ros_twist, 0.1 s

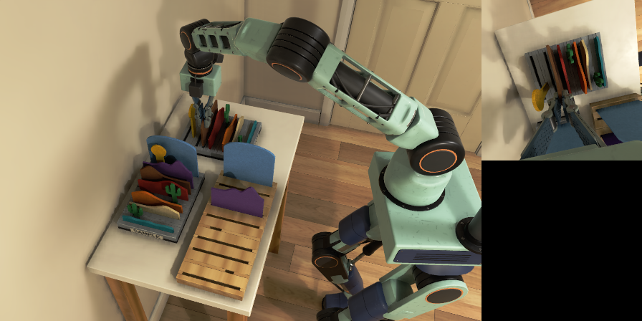R 540 -272 914, 0 -1 -100, -97 24 0, 5. Base. Camera 414 662 1823, 1 -65 -76, -100 -3 0

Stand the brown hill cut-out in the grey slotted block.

twist: {linear: {x: 0.000, y: -0.004, z: -0.031}, angular: {x: 0.00, y: 0.00, z: 0.00}}
gripper: {position: 0.000}
cmd_vel: {linear: {x: 0.000, y: 0.000}, angular: {z: 0.00}}
